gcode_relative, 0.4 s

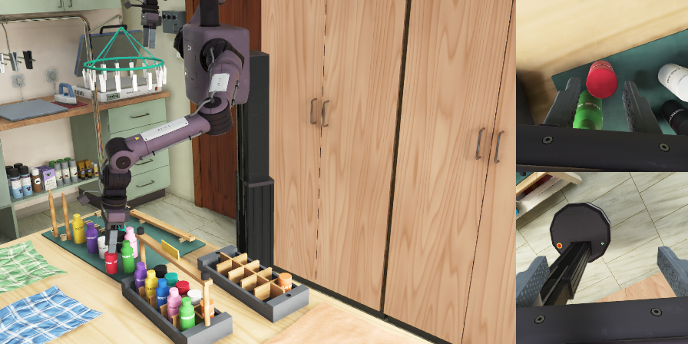R 222 -282 566, 12 6 -99, 2 -100 -6, 110. L 515 466 96, 17 0 -99, 4 -100 0, 43. Base. Camera 636 1920 827, -35 -87 -34, -93 37 0

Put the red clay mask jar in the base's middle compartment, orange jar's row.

T1 G91 G1 X0.5 Y0.0 Z-0.1
T2 G91 G1 X0.1 Y0.1 Z-7.6
